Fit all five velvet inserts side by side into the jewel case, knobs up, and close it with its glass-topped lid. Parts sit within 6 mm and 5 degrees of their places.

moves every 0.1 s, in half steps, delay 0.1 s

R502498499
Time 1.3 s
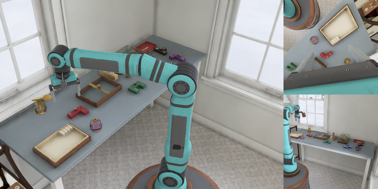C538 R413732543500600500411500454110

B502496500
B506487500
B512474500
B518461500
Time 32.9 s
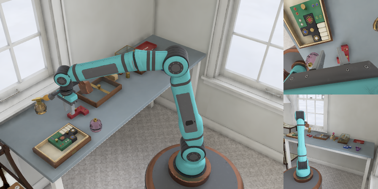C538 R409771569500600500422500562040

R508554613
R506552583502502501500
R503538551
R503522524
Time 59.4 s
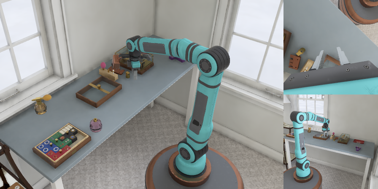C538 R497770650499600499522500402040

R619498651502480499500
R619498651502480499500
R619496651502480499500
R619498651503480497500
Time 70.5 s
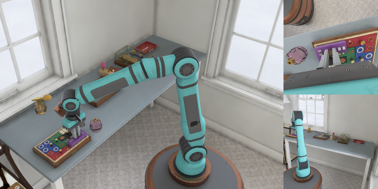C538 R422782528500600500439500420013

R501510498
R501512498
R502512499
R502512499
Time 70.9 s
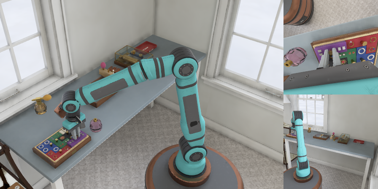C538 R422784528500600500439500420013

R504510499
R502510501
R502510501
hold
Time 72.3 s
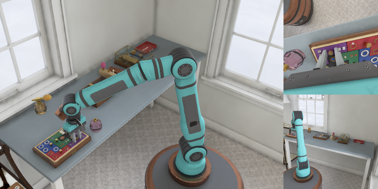C538 R422788528500600500439500421025

R507426531500498500500
R512402564500498500527
R517396601
R521412632
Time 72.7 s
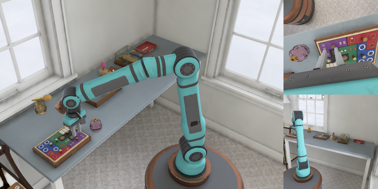C538 R423778533500600500439500421027

R524436654
R526464663
R527484667502498499500
R526494669
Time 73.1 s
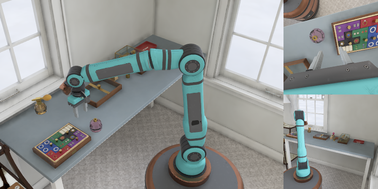C538 R426765557500600499439499420052

R526498669502498501500
R526502669502498501500
R529504668
R527514667
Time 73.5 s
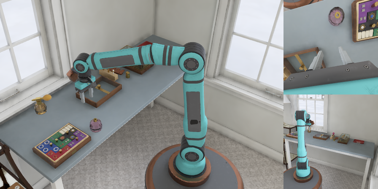C538 R431765590500600499440499420052

R526522669502498501500
R525532666
R526540663
R523542645502498499500
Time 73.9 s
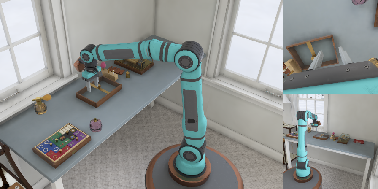C538 R435768615500600499441499419052

R520538619
R514530586
R510520551
R505510526
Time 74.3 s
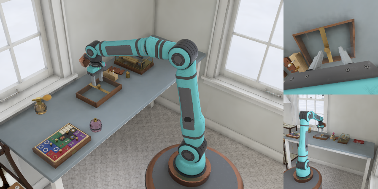C538 R438775637500600500442500419052

R503502509
hold
hold
hold
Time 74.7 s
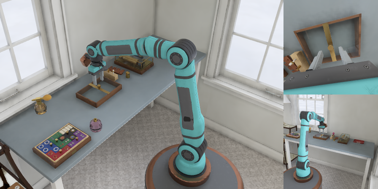C538 R438776640500600500442500419052

R502516501
R504534501
R504548501
R504548501499500502482
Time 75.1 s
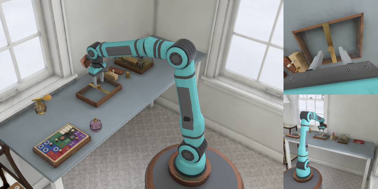C538 R438780640500600500442500419052

R502536501499500502500
R502524499
R502512499
hold
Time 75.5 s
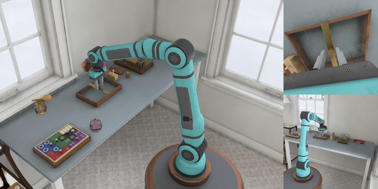C538 R438787641500600500442500419034

hold
R502496499500500500466
hold
hold
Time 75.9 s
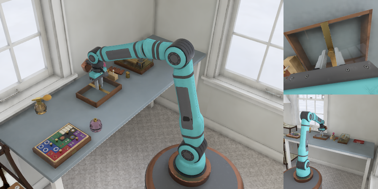C538 R439787640500600500442500419021

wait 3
R501484498
R499468496
R496434480
R489406459
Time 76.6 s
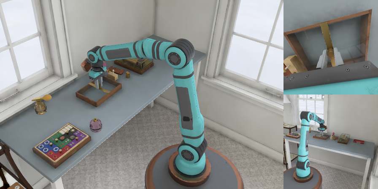C538 R438785640500600500442500419021

R480386423
R468386392
R461410367
R457436353500502500500
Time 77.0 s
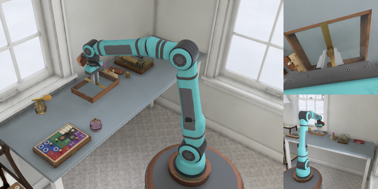C538 R434767627500600500442500419021

R456466349
R455482346
R455492346
R455494346
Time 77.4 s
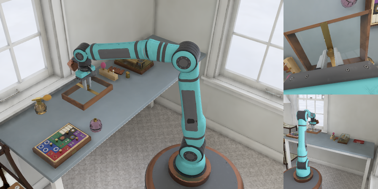C538 R426761601500600501441501419021

R455496344499502502500
R455496344
R457498345
R455498346
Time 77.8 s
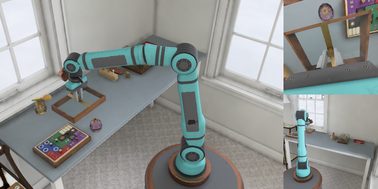C538 R418761575500600501440501420021

R455498346
R455496346498502499500
R457498351
R459506358
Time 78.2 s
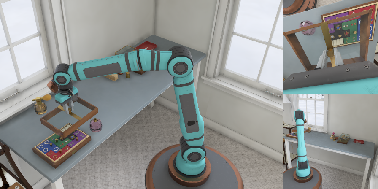C538 R410761549500600501440500420021

R466528379
R473550404499500502500
R483566438
R490568464
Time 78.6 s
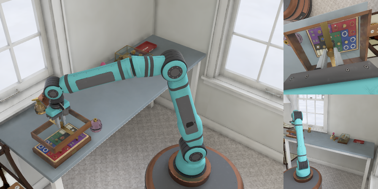C538 R404767529500600500439500421021

R496552484
R500532494
R502512499
hold
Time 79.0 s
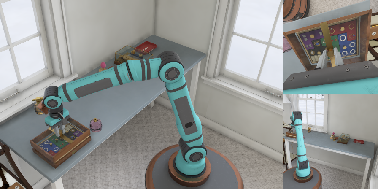C538 R403776526500600500439500421021

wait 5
R502496499
R502500499
R502504499498500499500
R504506501
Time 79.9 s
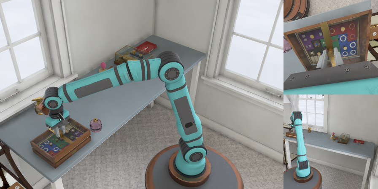C538 R403777526500600500439500421021

R504508501
R502508501
R502508499
R502506499
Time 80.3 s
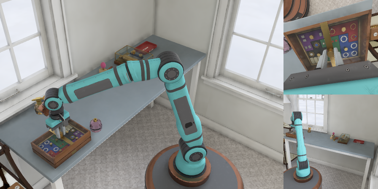C538 R403779526500600499439499421021

R502502499
hold
hold
R502494499
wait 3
R502498501500500500515
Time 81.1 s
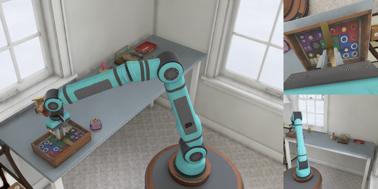C538 R403780526500600499439499421021

hold
hold
hold
R502494499500500500514
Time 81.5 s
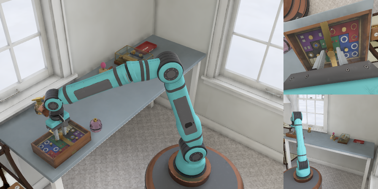C538 R403780526500600499439500421036

R502486499
R502470499500500500530
R504438499
R510410501502500501539
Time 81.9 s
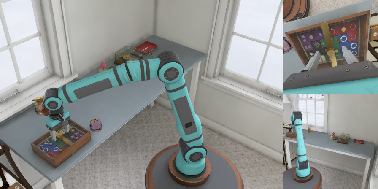C538 R403776526500600499439500421081

R528388504
R546388506
R560398508
R562418508
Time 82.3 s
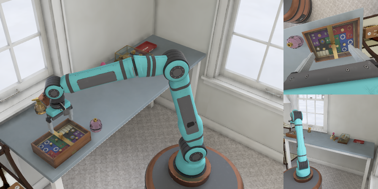C538 R408760526500600500439500421110

R548446506
R530468503
hold
hold
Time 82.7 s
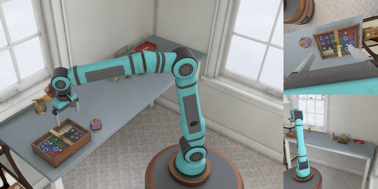C538 R415751528500600500439500421110

R504496499
hold
hold
hold
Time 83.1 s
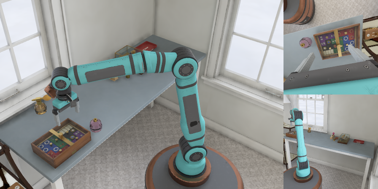C538 R416751528500600500439500421110

hold
hold
hold
hold
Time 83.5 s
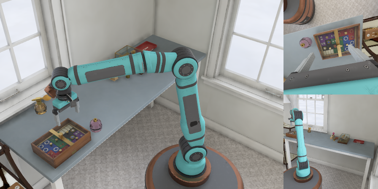C538 R416751528500600500439500421110

done
